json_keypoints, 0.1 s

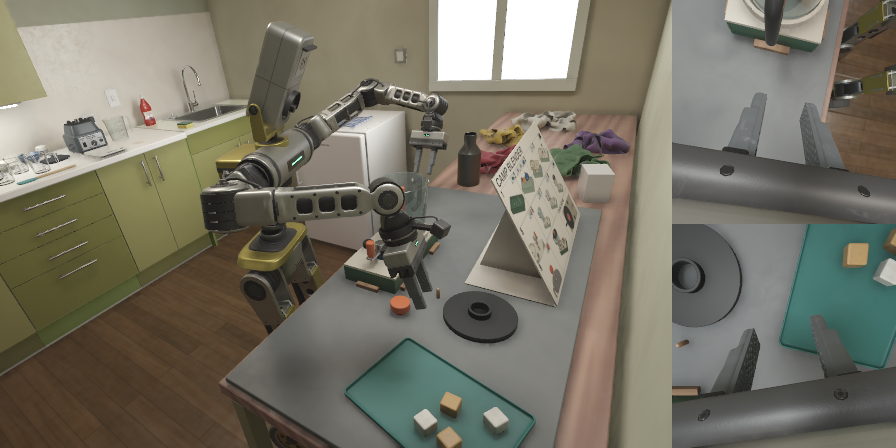R 537 -401 1103, 32 -10 -94, -7 -99 8, 49. L 459 189 1127, -14 -49 -86, -96 28 0, 33. Base. Camera 620 -995 1589, -34 82 -47, 94 32 -12
{"right": {"points": [497.9, -389.4, 1215.5, 539.1, -366.7, 1099.9, 534.2, -435.2, 1105.3]}, "left": {"points": [475.1, 247.7, 1230.7, 433.3, 196.2, 1127.3, 484.1, 181.6, 1127.5]}, "base": [0.0, 0.0, 0.000]}

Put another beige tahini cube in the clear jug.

{"right": {"points": [511.5, -439.4, 1186.0, 561.8, -419.3, 1073.5, 550.1, -487.0, 1077.2]}, "left": {"points": [475.2, 247.3, 1230.4, 433.3, 195.9, 1127.0, 484.2, 181.2, 1127.2]}}
